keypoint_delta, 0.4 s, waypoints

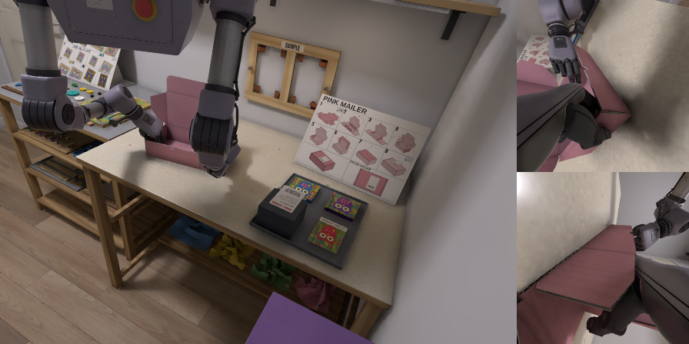R -116 639 1050, 14 53 84, -98 -3 19, 62, tips 15 8 124, 24 86 125, 5 85 125, -11 40 65, -27 38 59. L -342 643 1064, -4 91 41, -97 -14 21, 3, tips 13 -36 124, 21 -54 122, 5 -54 120, -12 -43 56, -28 -40 51. Base. Camera 676, 7 56 82, 99 -12 0

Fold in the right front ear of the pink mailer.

R502479477501509495493504499t500500500i500500500m500500500r500500499l500500500 L500506497505501497496499498t507467485i499510495m500510495r500499501l500500500 B500500500
